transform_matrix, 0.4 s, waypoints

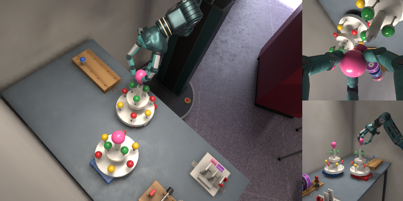R 508 99 299, 59 19 -78, -49 86 -16, 33, tips 0 -24 151, 23 13 152, -21 12 151. Camera 872 328 913, -45 -20 -87, -64 75 15
matrix: -0.641 -0.490 0.590 0.508 -0.481 0.856 0.189 0.099 -0.598 -0.163 -0.785 0.299; gripper: 0.033; thumb: 0.000 -0.024 0.151; index: 0.023 0.013 0.152; middle: -0.021 0.012 0.151

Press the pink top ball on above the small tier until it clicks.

matrix: -0.643 -0.492 0.588 0.504 -0.481 0.856 0.191 0.103 -0.597 -0.160 -0.786 0.287; gripper: 0.018; thumb: 0.000 0.013 0.128; index: -0.021 -0.013 0.115; middle: 0.020 -0.011 0.117
